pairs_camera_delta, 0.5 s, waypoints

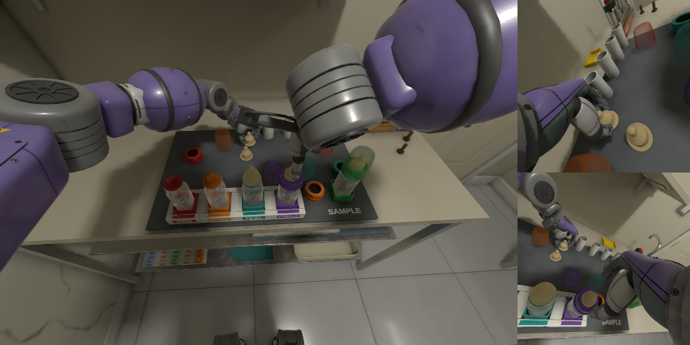R 83 -28 394, 0 61 80, 30 -76 58, 65, tips 14 7 124, 23 86 126, 6 87 125, -10 40 65. L -33 -119 658, 0 60 80, -72 55 -42, 25, tips 15 -26 124, 24 -66 125, 6 -65 125, -10 -40 65. Base. Head -3 53. Camera 487, 0 -61 -80

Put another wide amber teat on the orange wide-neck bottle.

R: position x=+19 y=-6 z=+2 rotation rx=-0.2 ry=-26.1 rz=-34.4 grip=-1 thumb thumb_x=+0 thumb_y=+0 thumb_z=+0 index index_x=+0 index_y=+0 index_z=+0 middle middle_x=+0 middle_y=+0 middle_z=+0 ring ring_x=+0 ring_y=+0 ring_z=+0 | L: position x=-19 y=-7 z=-118 rotation rx=-0.2 ry=+11.7 rz=+15.5 grip=-20 thumb thumb_x=+1 thumb_y=-17 thumb_z=-4 index index_x=-1 index_y=+11 index_z=-3 middle middle_x=-1 middle_y=+8 middle_z=-4 ring ring_x=+0 ring_y=+0 ring_z=-5 | base forward=+0 left=+0 turn_left=+0.0
